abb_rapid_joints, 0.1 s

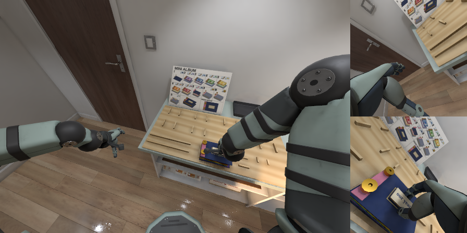R joints 141 9 13 138 35 29 31, 420 -251 65, 0 -3 -100, 92 -40 2, 28, tips 12 19 104, 20 59 106, 5 60 105, -8 36 47. L joints 136 54 43 131 56 19 -21, 458 247 117, -1 1 -100, -100 -1 1, 81, tips 13 25 94, 18 -104 95, 4 -105 96, -11 -105 93. Torso joints 680. Base. Camera 135 -4 616, 71 -4 -71, -6 -100 0
T_ROB_R: MoveAbsJ [140.7,9.4,12.8,138.3,35.2,29.1,30.9], vmax, fine, tool0;
T_ROB_R: g_MoveTo 28.0;
T_ROB_R: Set_thumb [12.5,18.6,104.4];
T_ROB_R: Set_index [19.6,58.7,105.7];
T_ROB_R: Set_middle [5.2,59.6,105.3];
T_ROB_R: Set_ring [-8.2,35.6,47.4];
T_ROB_L: MoveAbsJ [136.4,53.8,43.2,130.5,55.8,19.4,-21.4], vmax, fine, tool0;
T_ROB_L: g_MoveTo 80.6;
T_ROB_L: Set_thumb [13.1,25.5,93.8];
T_ROB_L: Set_index [18.0,-103.7,95.0];
T_ROB_L: Set_middle [3.7,-105.0,95.7];
T_ROB_L: Set_ring [-10.9,-105.0,92.5];
Set_torso [679.9];
Set_base [0.0,0.0,0.0];

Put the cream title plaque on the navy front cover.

T_ROB_R: MoveAbsJ [140.3,9.4,12.6,138.2,35.1,29.3,30.8], vmax, fine, tool0;
T_ROB_R: g_MoveTo 13.5;
T_ROB_R: Set_thumb [13.5,28.0,103.1];
T_ROB_R: Set_index [18.9,52.9,104.6];
T_ROB_R: Set_middle [5.1,56.2,104.6];
T_ROB_R: Set_ring [-8.2,35.1,47.8];
T_ROB_L: Set_thumb [13.0,26.0,93.7];
T_ROB_L: Set_index [17.9,-103.0,94.7];
T_ROB_L: Set_ring [-10.8,-104.2,93.2];
